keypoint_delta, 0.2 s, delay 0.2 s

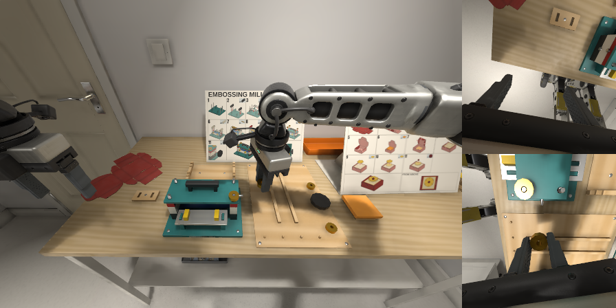R 83 304 277, 0 100 0, -24 0 97, 27. L -336 246 201, 0 100 0, 100 0 1, 87. Base. Head 0 37. Camera 437, 0 61 80, 100 0 0

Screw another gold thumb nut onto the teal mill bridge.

R460476517500500529502500473 L500500500 B500500500 E499500
